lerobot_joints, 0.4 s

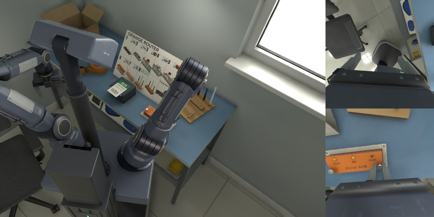R joints 7 20 -8 135 -41 26 -124, 301 -274 46, 0 0 -100, -56 -83 0, 14. L joints -8 -11 -14 125 -25 66 29, 279 299 213, 0 0 -100, 41 -91 0, 110. Torso joints 485. Base. Camera -443 -239 1119, 62 0 -79, 11 -99 8
{"right_j1.pos": 7.3, "right_j2.pos": 19.9, "right_j3.pos": -8.4, "right_j4.pos": 134.7, "right_j5.pos": -40.6, "right_j6.pos": 26.0, "right_j7.pos": -124.1, "right_grip.pos": 12, "left_j1.pos": -8.0, "left_j2.pos": -11.2, "left_j3.pos": -13.6, "left_j4.pos": 125.4, "left_j5.pos": -25.0, "left_j6.pos": 65.7, "left_j7.pos": 29.0, "left_grip.pos": 100, "t1.pos": 485.4, "forward.pos": 0.0, "left.pos": 0.0, "turn_left.pos": 0.0}

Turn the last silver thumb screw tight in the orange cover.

{"right_j1.pos": -3.8, "right_j2.pos": 21.1, "right_j3.pos": -21.2, "right_j4.pos": 134.7, "right_j5.pos": -31.3, "right_j6.pos": 23.0, "right_j7.pos": -78.9, "right_grip.pos": 9, "left_j1.pos": -8.0, "left_j2.pos": -11.2, "left_j3.pos": -13.5, "left_j4.pos": 125.3, "left_j5.pos": -25.0, "left_j6.pos": 65.8, "left_j7.pos": 29.0, "left_grip.pos": 100, "t1.pos": 485.0, "forward.pos": 0.0, "left.pos": 0.0, "turn_left.pos": 0.0}
